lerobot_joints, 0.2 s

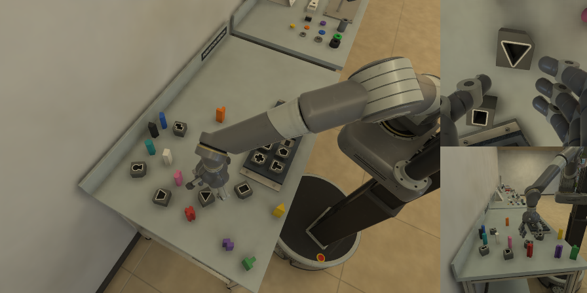R joints -83 55 -28 86 17 55 32, 332 554 85, 0 -1 -100, 100 -7 0, 58, tips 0 -41 176, 30 39 178, 0 40 178, -30 39 178. Torso joints 882. Base. Camera 64 776 927, 39 -35 -85, -63 -78 3
{"j1.pos": -83.1, "j2.pos": 55.4, "j3.pos": -28.2, "j4.pos": 86.5, "j5.pos": 17.1, "j6.pos": 54.7, "j7.pos": 32.3, "grip.pos": 38, "thumb_x.pos": 0.0, "thumb_y.pos": -41.5, "thumb_z.pos": 175.5, "index_x.pos": 30.3, "index_y.pos": 39.3, "index_z.pos": 178.2, "middle_x.pos": 0.0, "middle_y.pos": 39.8, "middle_z.pos": 178.4, "ring_x.pos": -30.3, "ring_y.pos": 39.3, "ring_z.pos": 178.0, "t1.pos": 882.1, "forward.pos": 0.0, "left.pos": 0.0, "turn_left.pos": 0.0}

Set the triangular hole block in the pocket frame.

{"j1.pos": -83.5, "j2.pos": 58.1, "j3.pos": -29.1, "j4.pos": 81.6, "j5.pos": 17.8, "j6.pos": 57.0, "j7.pos": 35.3, "grip.pos": 39, "thumb_x.pos": 0.0, "thumb_y.pos": -42.2, "thumb_z.pos": 175.6, "index_x.pos": 30.3, "index_y.pos": 39.3, "index_z.pos": 178.2, "middle_x.pos": 0.0, "middle_y.pos": 39.7, "middle_z.pos": 178.4, "ring_x.pos": -30.3, "ring_y.pos": 39.6, "ring_z.pos": 178.0, "t1.pos": 882.5, "forward.pos": 0.0, "left.pos": 0.0, "turn_left.pos": 0.0}
